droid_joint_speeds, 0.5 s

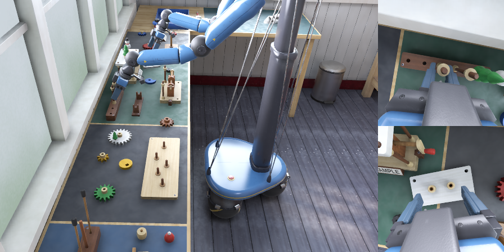R joints 20 17 80 16 -76 -38, 605 -348 905, 42 13 -90, 29 -96 0, 94. L joints 0 36 47 0 -56 1, 737 215 897, 46 0 -89, 0 -100 0, 27. Torso joints 776. Base. Camera 398 1642 1774, -2 -80 -59, -100 0 3

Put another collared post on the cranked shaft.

[0.00, 0.00, 0.00, 0.00, 0.00, 0.00, 0.00, 0.00, 0.00, 0.00, 0.00, 0.00, 0.00, 1.00, 0.000, 0.000, 0.000, 0.000]
